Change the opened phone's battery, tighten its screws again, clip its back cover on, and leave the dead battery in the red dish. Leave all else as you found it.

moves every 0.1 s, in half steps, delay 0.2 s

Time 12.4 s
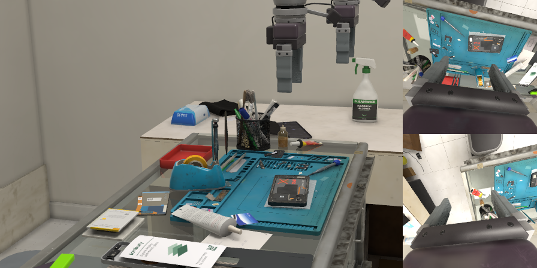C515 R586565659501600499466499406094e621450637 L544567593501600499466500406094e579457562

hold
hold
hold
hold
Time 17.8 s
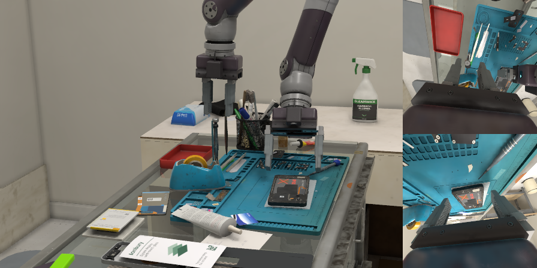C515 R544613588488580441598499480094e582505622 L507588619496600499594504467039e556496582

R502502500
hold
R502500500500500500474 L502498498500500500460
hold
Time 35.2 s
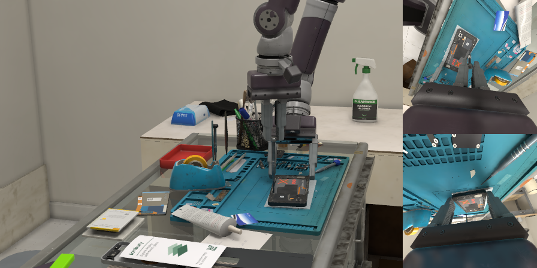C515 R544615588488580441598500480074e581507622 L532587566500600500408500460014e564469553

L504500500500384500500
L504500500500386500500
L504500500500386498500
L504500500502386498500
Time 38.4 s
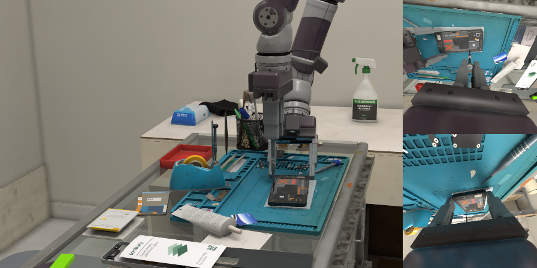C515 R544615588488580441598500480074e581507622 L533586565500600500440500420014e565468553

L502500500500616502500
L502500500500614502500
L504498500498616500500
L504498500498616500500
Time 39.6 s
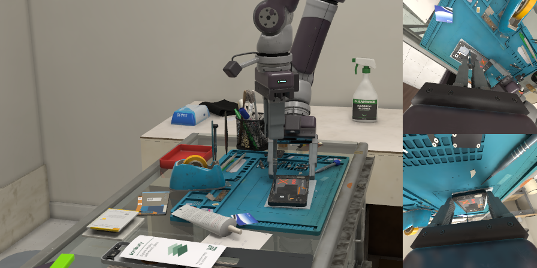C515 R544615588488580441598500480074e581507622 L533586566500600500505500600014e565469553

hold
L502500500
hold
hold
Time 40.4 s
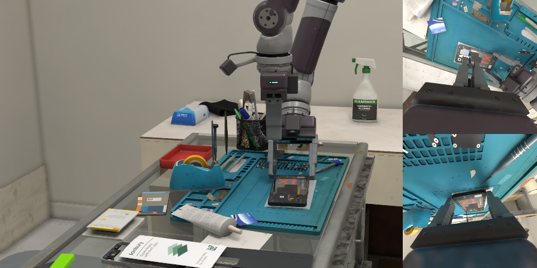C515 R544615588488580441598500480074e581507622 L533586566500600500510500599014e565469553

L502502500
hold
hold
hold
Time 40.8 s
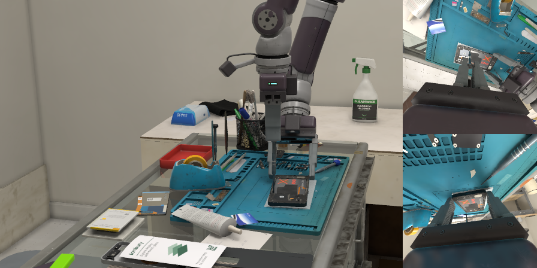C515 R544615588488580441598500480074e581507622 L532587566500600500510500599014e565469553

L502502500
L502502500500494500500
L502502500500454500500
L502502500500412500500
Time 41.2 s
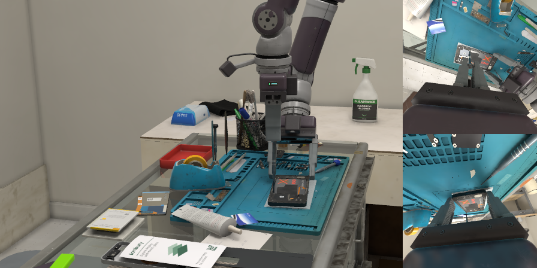C515 R544615588488580441598500480074e581507622 L532587566500600500506500600014e565469553

L502502498500390500500
L502502498500384500500
L504502498500382500500
L504502500500384500500
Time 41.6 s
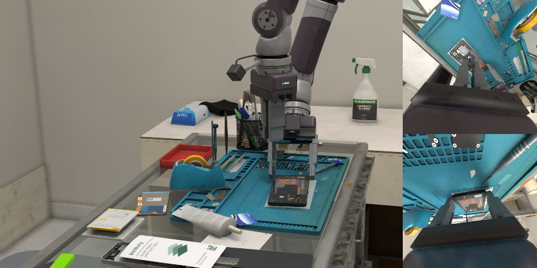C515 R544615588488580441598500480074e581507622 L532587565500600500442500581014e565469553

L504502500500384500500
L504502500500384500500
L504502498500382500500
L504502498500384500500
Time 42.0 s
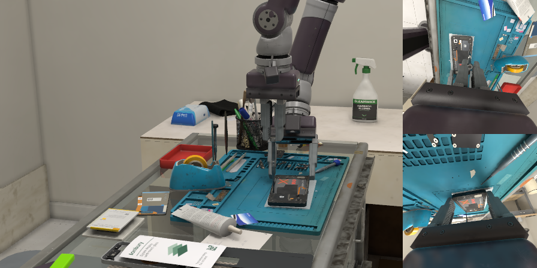C515 R544615588488580441598500480074e581507622 L532587565500600500401500511014e565469553

L504502500500384498500
L504502500500384498500
L504502500502384500500
L504502500502384500500
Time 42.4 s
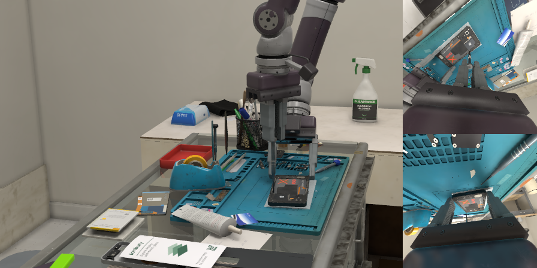C515 R544615588488580441598500480074e581507622 L532587565500600500425500434014e565469553

L504502500500382500500
L504502500500384498500
L504502500502384500500
L504502500502384500500
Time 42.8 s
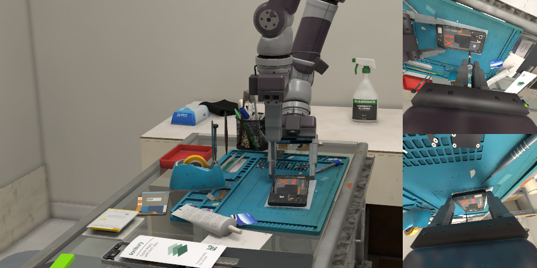C515 R544615588488580441598500480074e581507622 L533587565500600500499500400014e565469553

L504502502500382500500
L502502502500382498500
L502502500502384500500
L502502500502384500500
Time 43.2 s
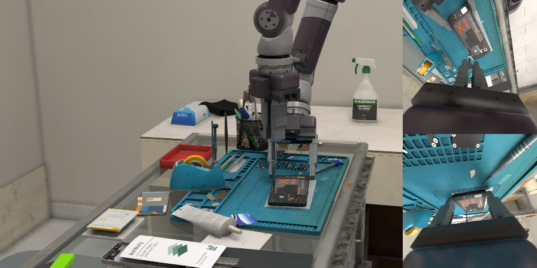C515 R544615588488580441598500480074e581507622 L533587566500600500573499432014e565469553

L504502500500384500500
L504502500500384500500
L504502500500384500500
L502500500500390500500
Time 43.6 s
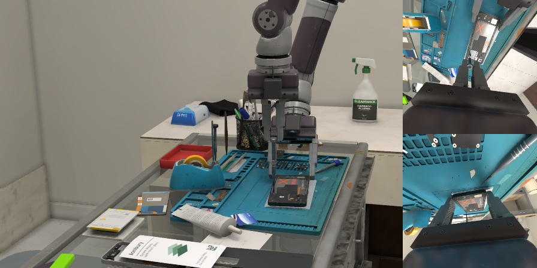C515 R544615588488580441598500480074e581507622 L533587566500600500600500508014e565469553

L502496500500430500500
L504492500500480500500
L504492500500540500500
L504494500500588500500
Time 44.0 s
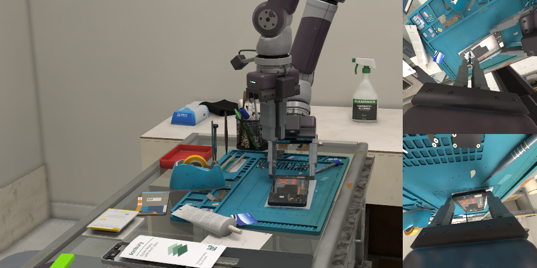C515 R544615588488580441598500480074e581507622 L533587566501600500583499555014e565469553

L502498500500612500500
L502498500500614500500
L502498500500614500500
L502498500500614500500
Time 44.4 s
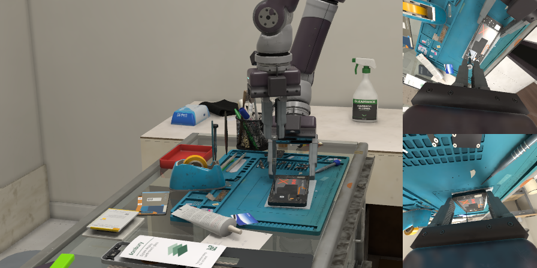C515 R544615588488580441598500480074e581507622 L533586566501600500599499487014e565469553

L504500500500616500500
L504498500500614500500
L502498498500614500500
L502498498500614500500
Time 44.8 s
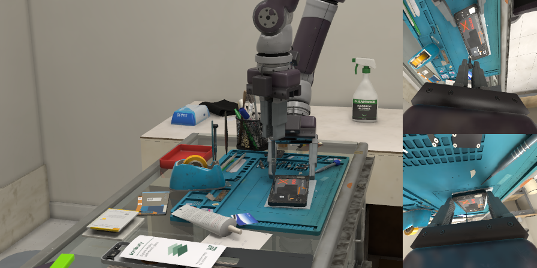C515 R544615588488580441598500480074e581507622 L533586566500600500557500418014e566469553

L502500500500614500500
L502498500500616500500
L502498500500616500500
L502498500500614500500
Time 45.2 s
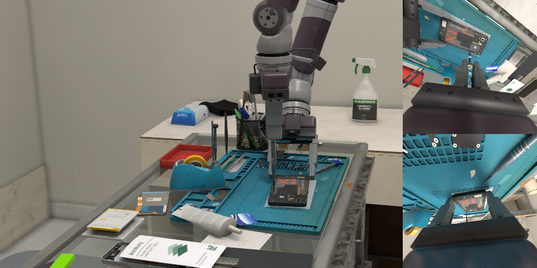C515 R544615588488580441598500480074e581507622 L533586565501600500478500403014e565469553

L502498500500614502500
L502498500500614502500
L502498500500616500500
L502498500500616500500
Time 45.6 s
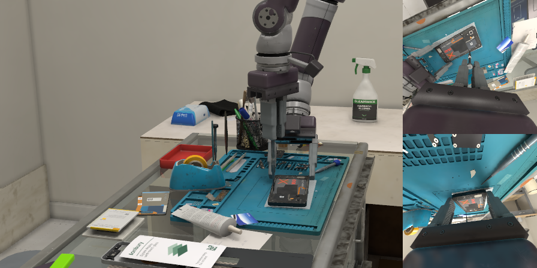C515 R544615588488580441598500480074e581507622 L532586565500600500413500451014e566469552

L502498500500616502500
L502498500500616502500
L502498500500616500500
L502498500500614500500
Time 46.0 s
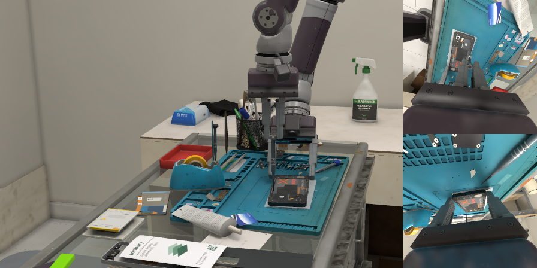C515 R544615588488580441598500480074e581507622 L532586565500600500405500532014e566469552

L502498500500614502500
L504498502500616502500
L504498502500614502500
L502498500500606500500
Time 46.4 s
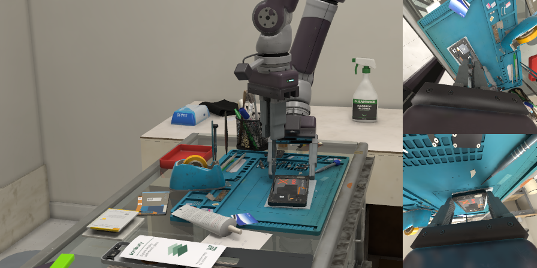C515 R544615588488580441598500480074e581507622 L532586566500600500460500592014e566469553

L502498500500570500500
L502500500
L502500500500504500500
hold
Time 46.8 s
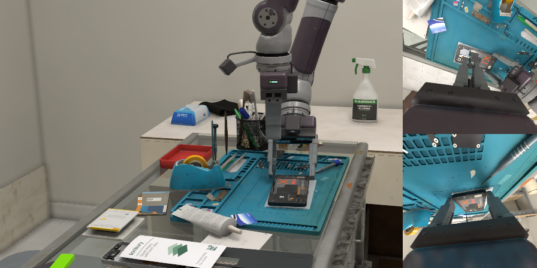C515 R544615588488580441598500480074e581507622 L532586566500600500510500599014e566469553

hold
L504502500
L504506500500494500500
L504506500500456500500
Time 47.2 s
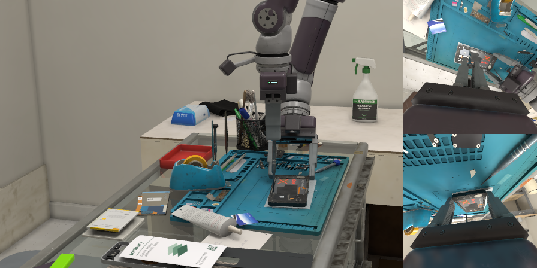C515 R544615588488580441598500480074e581507622 L532587566500600500510500599014e565469553

L502502500500412500500
L502502500500388500500
L502502500500384500500
L502502500500384500500
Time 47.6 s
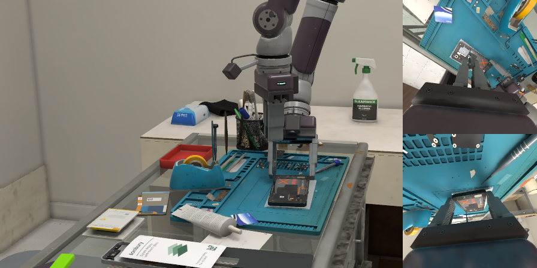C515 R544615588488580441598500480074e581507622 L532587566500600500460500592014e565470553

L502502500500382500500
L502502500500382500500
L504502500500382500500
L504502500500384500500
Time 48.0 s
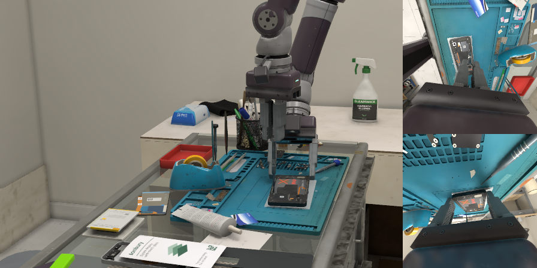C515 R544615588488580441598500480074e581507623 L532587566500600500405500531014e565470553

L504502500500384500500
L502502498500384500500
L502502498502384500500
L504502500502384500500
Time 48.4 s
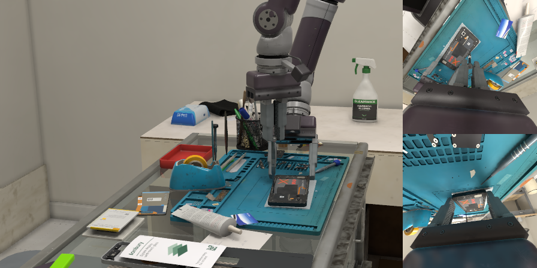C515 R544615588488580441598500480074e581507622 L532587566500600500413500451014e565470553

L504502500500382500500
L504502500500384498500
L504502500500384498500
L504502500502384498500
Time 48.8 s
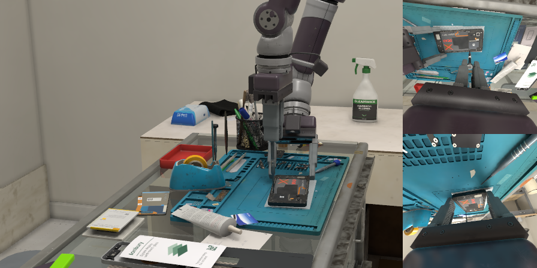C515 R544615588488580441598500480074e581507622 L532587565500600500478500402014e565470553

L504502500502384500500
L504502500500384500500
R502498500 L504502500500384500500
L504502500502384500500
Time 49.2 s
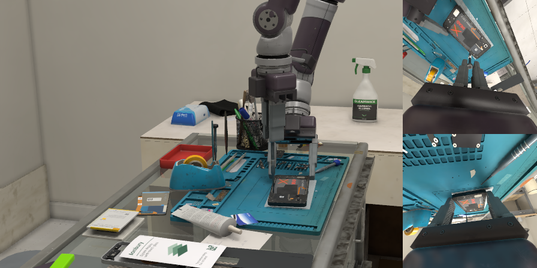C515 R544615588488580441598500480074e581507622 L532587565500600500557500418014e565470553

L504502500502384500500
L504502500500384500500
L502502500500384500500
L502502500500382500500
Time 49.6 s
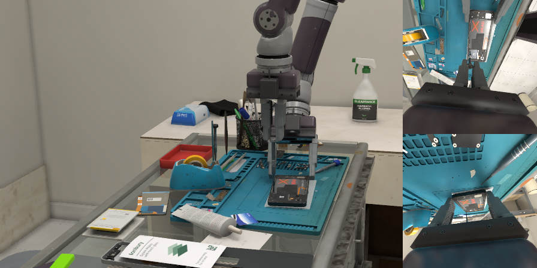C515 R544615588488580441598500480074e581507622 L532587566500600500599500487014e565470553

L504502500502390500500
L504498500502430500500
L504492498500480500500
L502492500500540500500
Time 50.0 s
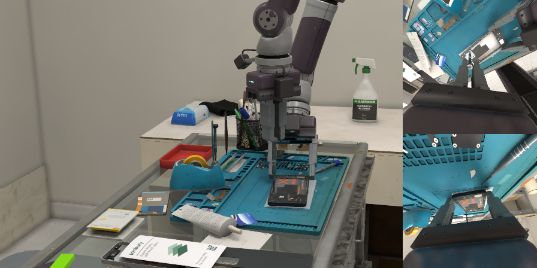C515 R544615588488580441598500480074e581507622 L532587566500600500584500555014e565469553

L502496500500588500500
L502498500500610500500
L504498500500614500500
L502498500500614500500
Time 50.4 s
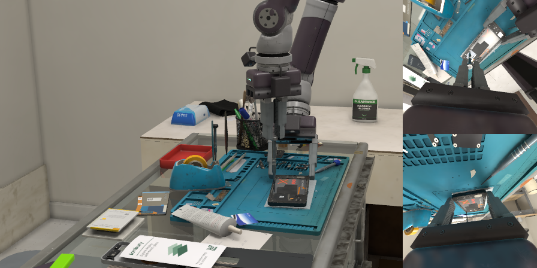C515 R544615588488580441598500480074e581507622 L532586565500600500600500507014e566469552

L502498500500614500500
L502498500500614500500
L504498500500614500500
L504498500500616502500
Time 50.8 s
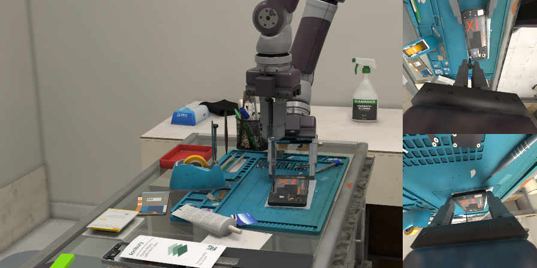C515 R544615588488580441598500480074e581507622 L532586566501600500573500432014e566469552

L502498500500616502500
L502498500500614500500
L502498498498614500500
L502498498500616500500
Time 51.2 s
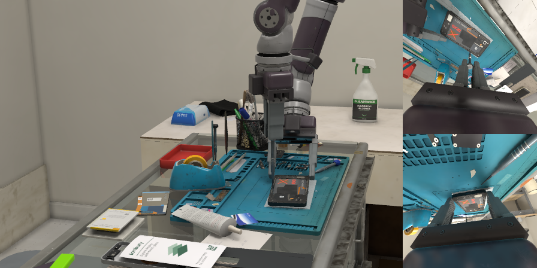C515 R544615588488580441598500480074e581507622 L533586566500600501498501400014e566469552

L502498500500616500500
L502498500500616502500
L502498500500614502500
L504498500500616500500
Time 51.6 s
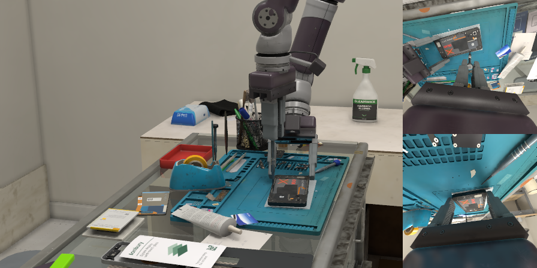C515 R544615588488580441598500480074e581507622 L532586565500600500425501434014e566469552

L502498500498616500500
L502498500500614502500
L502498500500614502500
L504498500500614500500
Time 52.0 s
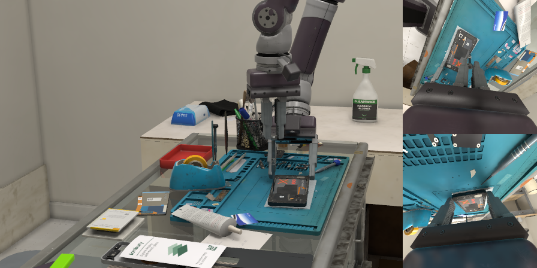C515 R544615588488580441598500480074e581507622 L532586565500600500401500512014e566469552

L502498500500616500500
L502498500500614502500
L502498500500614502500
L504498500500614500500
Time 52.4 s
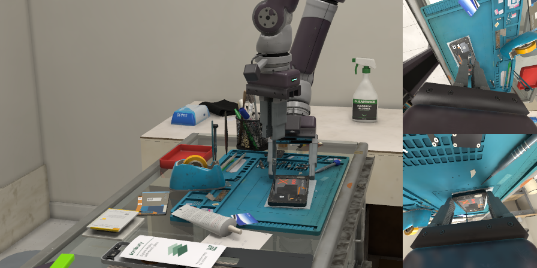C515 R544615588488580441598500480074e581507622 L532586565500600500442500581014e566469552

L502498500500606500500
L502500500500570500500
hold
hold
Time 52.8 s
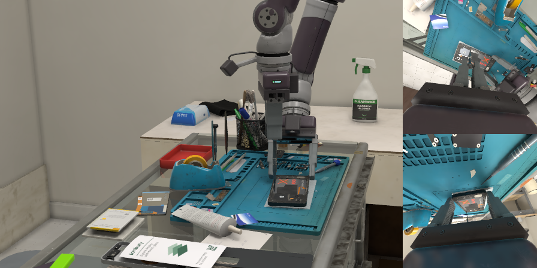C515 R544615588488580441598500480074e581507622 L532586565500600500510500599014e566469552

L502498500500500500500
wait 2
L502500500
L500502500
L500502500
L500502500
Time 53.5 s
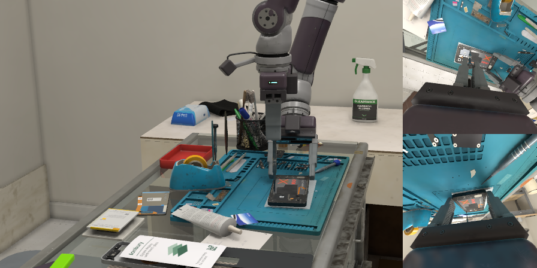C515 R544615588488580441598500480074e581507622 L532587565501600500510500599014e565470553

hold
hold
hold
hold
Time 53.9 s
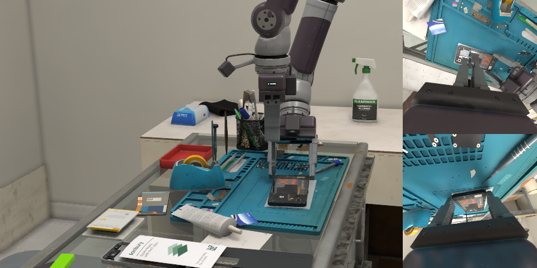C515 R544615588488580441598500480074e581507622 L532587565501600500510500599014e565470553

hold
hold
L504500500500494500500
L504500500500456500500
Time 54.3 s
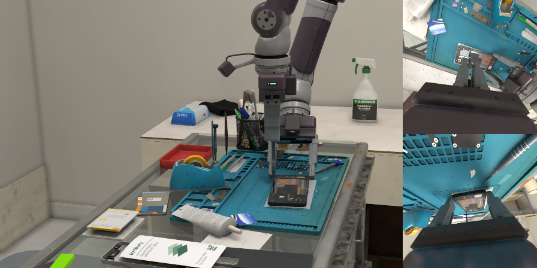C515 R544615588488580441598500480074e581507622 L532587565501600500510500599014e565470553

L504500498500414500500
L504500498500392500500
L504500498500388500500
L504500500500388500500
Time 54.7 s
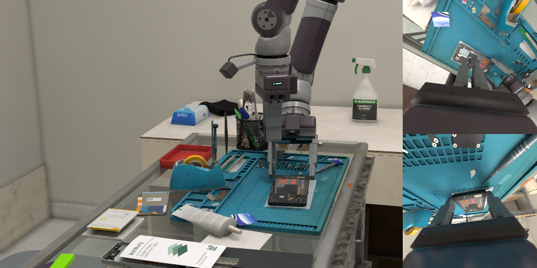C515 R544615588488580441598500480074e581507622 L532587565500600500471500596014e565470552

L504500500500386500500
L504500500500386500500
L504500500502388500500
L504500500502386500500
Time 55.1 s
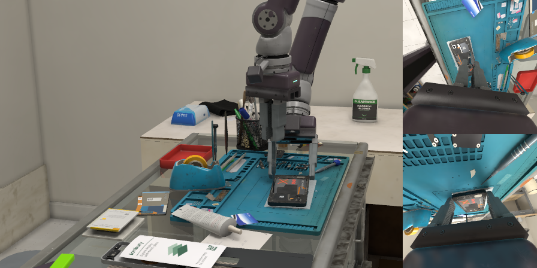C515 R544615588488580441598500480074e581507622 L532587565500600500410500545014e565470552

L504500500500388500500
L504500500500388500500
L504500502500386500500
L504500502500386500500
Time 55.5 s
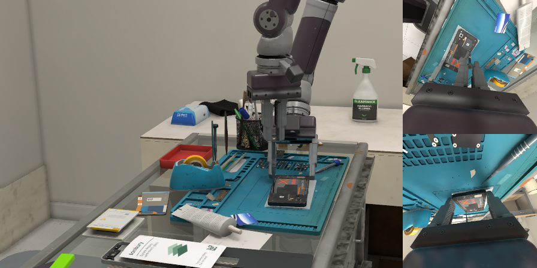C515 R544615588488580441598500480074e581507622 L533587565500600500406500466014e566470552

L504500502502388500500
L502500502502386500500
L502500502502386498500
L502500502502388498500
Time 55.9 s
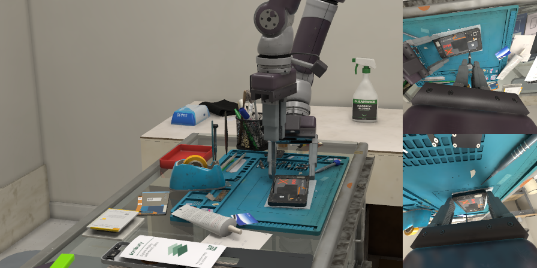C515 R544615588488580441598500480074e581507622 L533587565500600500460500408014e566470553

L502500502500388500500
L502500502500386500500
L502500502502386500500
L502500502502386500500
